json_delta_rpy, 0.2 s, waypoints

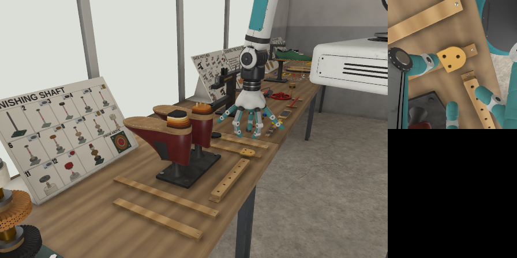R 441 38 98, -1 0 -100, -53 85 0, 66, tips 0 -41 147, 110 -36 132, 24 33 146, -24 33 147, -113 -37 129. Camera -109 771 464, 70 -61 -37, -66 -75 -1

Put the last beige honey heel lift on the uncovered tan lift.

{"arm": {"position": {"x": 0.3, "y": -0.4, "z": -43.3}, "rotation": {"roll": 0.0, "pitch": -0.3, "yaw": 0.0}, "grip": 0.42, "thumb": {"thumb_x": 0.0, "thumb_y": -0.6, "thumb_z": -0.1}, "index": {"index_x": 4.1, "index_y": -1.6, "index_z": -4.3}, "middle": {"middle_x": -0.1, "middle_y": 0.2, "middle_z": -0.1}, "ring": {"ring_x": -0.7, "ring_y": 0.4, "ring_z": -0.1}, "little": {"little_x": 0.0, "little_y": 0.1, "little_z": 0.1}}}
